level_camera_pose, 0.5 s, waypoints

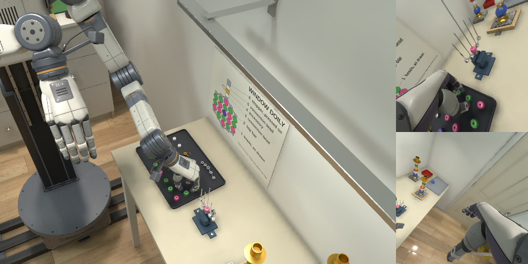R -216 601 522, 0 100 0, 47 0 -88, 96, tips 15 -12 123, 21 106 124, 4 106 125, -13 107 122, -28 104 102. L 20 1050 694, 0 100 0, -99 0 11, 12, tips 15 -28 124, 16 -66 126, 6 -44 74, -10 -40 66, -22 -39 59. Camera 1095, 4 74 67, 100 -6 0
R446650381500600500547500412096t500500500i500500500m500500500r500500500l500500500 L505762423500600500401500511012t500500500i500500500m500500500r500500500l500500500

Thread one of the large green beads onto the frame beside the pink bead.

L505769424500600500401500511012
